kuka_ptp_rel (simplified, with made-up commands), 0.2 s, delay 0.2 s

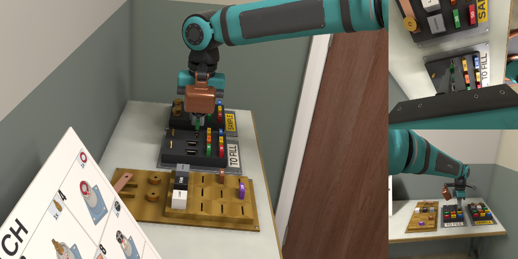R joints 51 -1 110 0 71 -123, 420 -441 73, 0 0 -100, -95 31 0, 8. Camera 710 424 521, -27 -84 -46, -96 27 7

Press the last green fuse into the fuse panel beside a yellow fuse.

PTP_REL {A1 0.03, A2 0.27, A3 0.77, A4 0.00, A5 -1.04, A6 -0.03}
GRIP(0.0)
